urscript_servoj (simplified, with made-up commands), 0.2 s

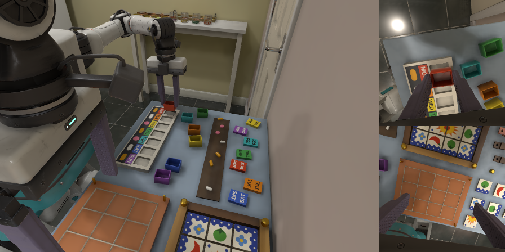R joints 122 52 -83 119 -55 108 -107, 318 -209 224, 0 0 -100, 0 -100 0, 128. L joints 94 88 -82 134 -81 93 -50, 315 331 63, 6 -8 -99, 99 -11 7, 42. Torso joints 244. Base. Camera 474 -357 504, -9 78 -62, 99 14 3
right: servoj([2.1351, 0.9148, -1.4430, 2.0761, -0.9655, 1.8791, -1.8600])
right: rq_move(0)
left: servoj([1.6396, 1.5424, -1.4327, 2.3369, -1.4184, 1.6176, -0.8761])
left: rq_move(172)
set_torso([0.244])
set_base([0.000, 0.000, 0.0000])

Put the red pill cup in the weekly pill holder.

left: servoj([1.6181, 1.5560, -1.4461, 2.3457, -1.4426, 1.5928, -0.8824])
left: rq_move(182)
set_base([0.000, 0.000, 0.0002])
